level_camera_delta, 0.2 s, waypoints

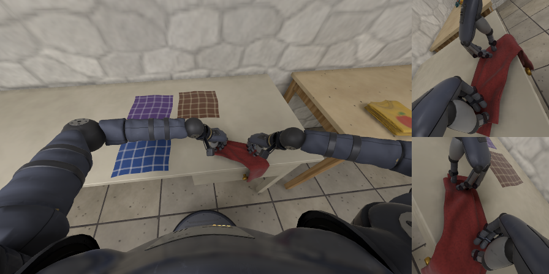R 222 573 313, 6 99 -9, -55 11 83, 8, tips 15 35 125, 21 58 125, 4 58 125, -12 59 122, -28 61 110. L 58 574 336, 0 100 0, -91 0 -42, 8, tips 15 -36 124, 21 -58 125, 4 -58 125, -12 -59 122, -28 -61 109. Base. Head -5 55. Camera 1393, 0 82 57, 100 0 0

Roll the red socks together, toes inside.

R494500510501500500501t500500500i500501500m500501500r500500500l500500500 L494500511500500500499t500500500i500500500m500499501r500500500l500500500 B500500501 E502500
